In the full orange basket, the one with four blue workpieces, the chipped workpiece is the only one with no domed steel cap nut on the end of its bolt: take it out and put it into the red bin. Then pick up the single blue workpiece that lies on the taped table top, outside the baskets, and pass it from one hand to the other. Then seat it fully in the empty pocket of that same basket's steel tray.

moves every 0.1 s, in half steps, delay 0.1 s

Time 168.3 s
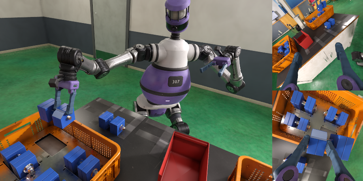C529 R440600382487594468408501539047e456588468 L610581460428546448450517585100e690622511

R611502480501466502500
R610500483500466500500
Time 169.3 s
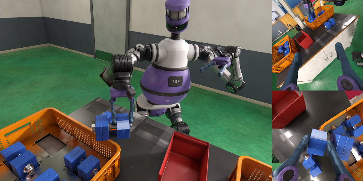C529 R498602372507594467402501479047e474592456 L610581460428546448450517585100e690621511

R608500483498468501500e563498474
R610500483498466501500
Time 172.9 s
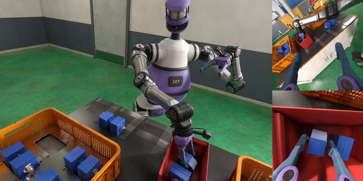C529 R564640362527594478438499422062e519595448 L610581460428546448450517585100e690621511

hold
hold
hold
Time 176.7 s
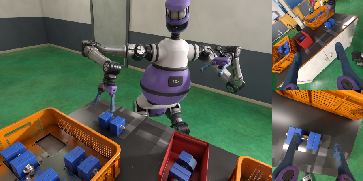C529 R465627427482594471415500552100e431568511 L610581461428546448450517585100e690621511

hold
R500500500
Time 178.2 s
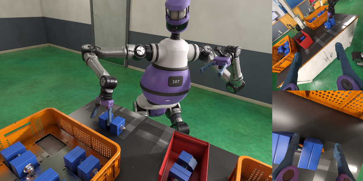C529 R463645421483594471413500549100e432577505 L610581460428546448450517585100e690621511

R537510478500472500500
R541502477500468500500
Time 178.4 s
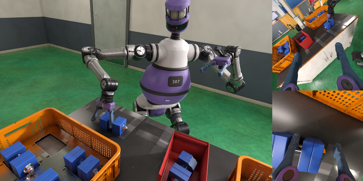C529 R466648419486594469409500542100e433580503 L610581460428546448450517585100e691621511

R543500476500466500500
R545500478500464500500 L493504498
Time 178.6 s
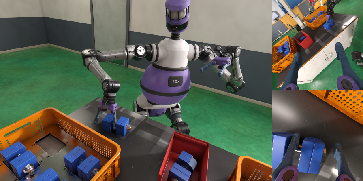C529 R470648417490594468405500530100e434583501 L610581460428546448450517585100e690621511

R546500479497464499500 L484508496502500499500
R547500483497464499500 L471514494504498499500
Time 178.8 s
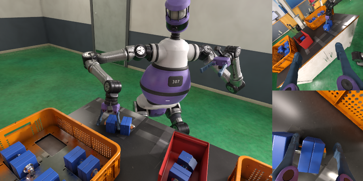C529 R475648414494594467401499517100e435587499 L609581460428546448450517585100e690622511

R548498487500464500500 L455522491505498496500
R550500493500464500500 L437530486507498496500
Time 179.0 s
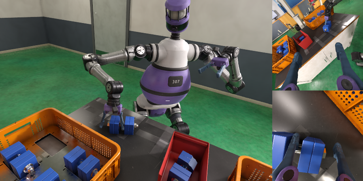C529 R482648412500594466400500499100e437591496 L605584459428547449450516585100e687622507

R549500495499464498500 L423538482509496495500
R550500499500464500500 L412542481509496495500
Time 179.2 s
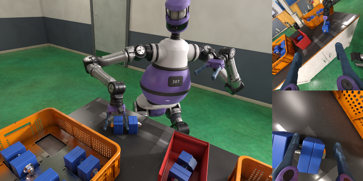C529 R486648411504594466401500489100e438592495 L599586458429549450450515585100e684622505

R551500501500464500500 L406544481511496496500
R550502506500464500500 L406544481511496496500e423510461
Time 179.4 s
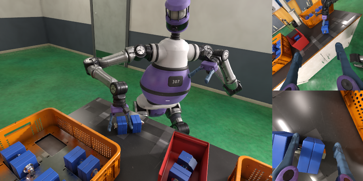C529 R492648411508594467403500475100e439594493 L590591456431553450449513585100e678622500

R547500509500466500500 L406546481509496495500e421510468
R543494510499468498500 L406546481509496495500
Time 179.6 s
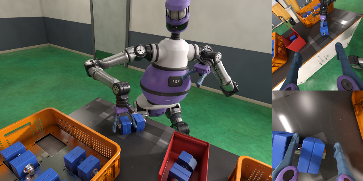C529 R497648411513594468408499461100e440596492 L579596454433556452447509585100e670623496

R535486510499472498500 L406546481511496495500
R523474512502480499500 L406546479511496495500
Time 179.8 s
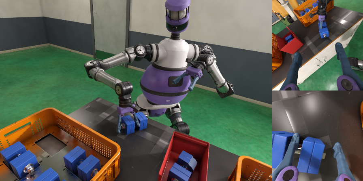C529 R502647413517594470413500450100e441597490 L569601451435559453446508584100e661623493

R512460513502486499500 L406546479511496495500
R503444516501492497500 L408546480509496495500
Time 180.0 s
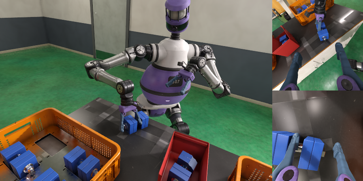C529 R505645414519594472418500443100e441597490 L558606449437563455445505584100e653623490

R498428520501496497462 L412548481510496497500
R494416523505500494500 L420554479508496498500
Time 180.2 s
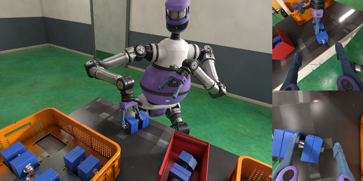C529 R505637416521594473420501440100e440593491 L545613446439567457444503583100e641622488

R496410528508502491500 L430558478506498498500e456490495
R502406533509502489500 L443562478504498499500e476484491
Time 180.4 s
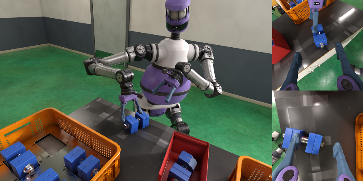C529 R505630418523594474420503440094e439591491 L539618445440568458443501582100e637622488

R509406537510502486500 L455562476e486482490
R511408536512502484500 L468554478e488492495
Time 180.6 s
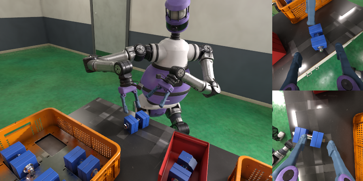C529 R505616423527594478420509441062e438587492 L531626442442570458442501582100e633619486

R511412534512502484500 L478546482
R509426531510502486500 L486534488
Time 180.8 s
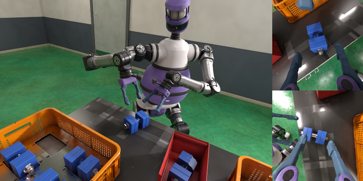C529 R506606427533593481420517442062e438585492 L528632439442570458442501582100e632619486

R508442525510502491500 L491520492
R505458517506502494500 L495510497
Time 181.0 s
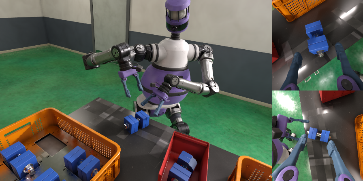C529 R507600430536592483421521443062e438585492 L526635438441569458442500582100e631619487

R505474509503500495500
R501488504501500497500
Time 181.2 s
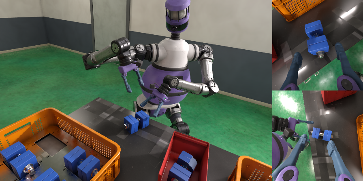C529 R508595432538591485421524444062e439585490 L526636438441569458442500582100e631620487

hold
hold
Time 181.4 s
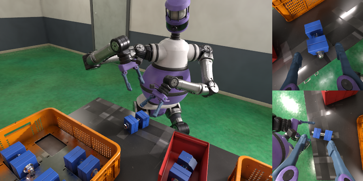C529 R508594432539591486421526444062e439585490 L526636438441569458442500582100e631620487

hold
L497504497
L492508494502498499500
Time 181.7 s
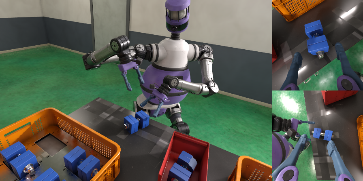C529 R508594432539591486421526444062e439585490 L526636438441569458442500582100e631620487

L487516491e492488494
L484520488500498500500e493482490
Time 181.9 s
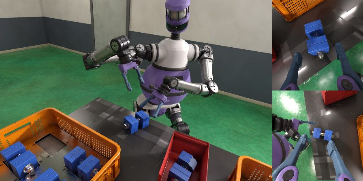C529 R508594432539591486421526444062e439585490 L525637437442570458442500581100e630620487

L481524485500496500500e484488496
L476528484e475496501
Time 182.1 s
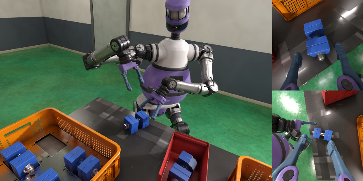C529 R508594432539591486421526444062e439585490 L523640436442570458441500581100e628617486

L476530484500498500500e477490499
L479526486e481482493
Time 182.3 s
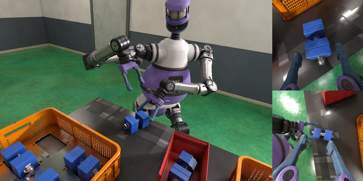C529 R508594432539591486421526444062e439585490 L521642434443570457440500580100e626617486

L484518488500498500500e486486496
L489514491
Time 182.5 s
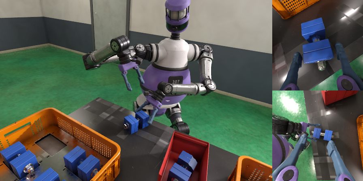C529 R508594432539591486421526444062e439584490 L518645432443570457440500580100e624615485

L494510494
L495506497
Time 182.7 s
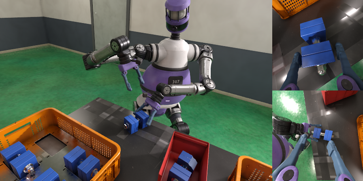C529 R508594432539591486421526444062e439585490 L517647431443570457439500579100e622614485

hold
hold
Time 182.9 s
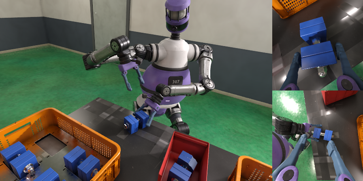C529 R508594432539591486421526444062e439585490 L516648431443570457439499579100e621615486

L500500500500500500460
L500500500500500500460
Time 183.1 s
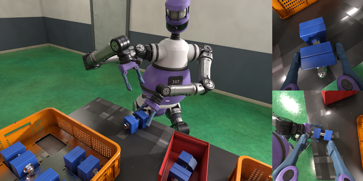C529 R508594432539591486421526444062e439585490 L516648431443570457439500579100e621615486

L500500500500500500460
L500500500500500500460
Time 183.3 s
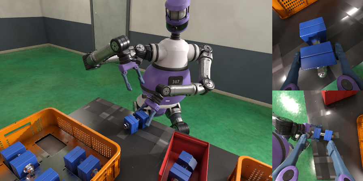C529 R508594432539591486421526444062e439585490 L516648431443570457439500579083e621615486

L500500500500500500460
L500500500500500500490
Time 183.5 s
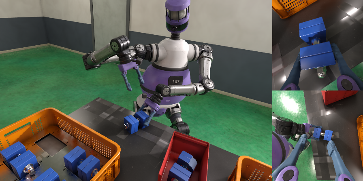C529 R508594432539591486421526444062e439585490 L516648431443570457439500579076e621615486

L500500500500500500490
L500500500500500500490
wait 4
L500496500
L500490500
L502480499
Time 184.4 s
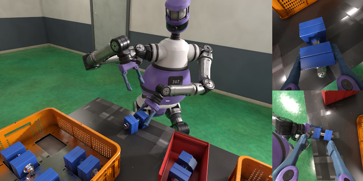C529 R508594432539591486421526444062e439585490 L516648431443570457439500579076e621615486

L501468502
L506458505500502500500
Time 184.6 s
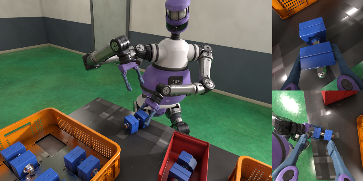C529 R508594432539591486421526444062e439585490 L516646431443570457439499579076e621614485

L509446508503502497500
L514438510504502492500
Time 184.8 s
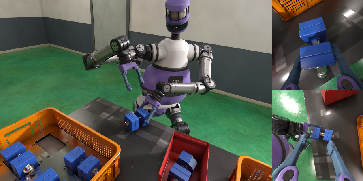C529 R508594432539591486421526444062e439585490 L517641432444571458440499580076e622610483

R501500502 L517432514506502492500
L524430516507502489500
